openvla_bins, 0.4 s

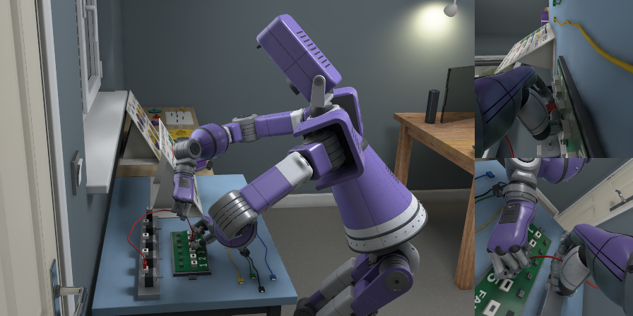R -177 193 1690, -23 93 29, 14 33 -94, 0, tips 17 41 107, 19 51 108, 7 45 63, -10 43 56. L -153 267 1719, -85 49 21, 7 49 -87, 6, tips 18 -31 107, 18 -60 108, 7 -45 62, -10 -43 56. Base. Camera 843, 3 -95 -32

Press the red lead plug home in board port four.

128 128 128 128 128 128 0 128 128 128 128 128 128 128 128 128 128 128 128 128 127 127 128 128 128 38 128 132 129 127 124 128 128 128 128 128 128 128 128 128 128
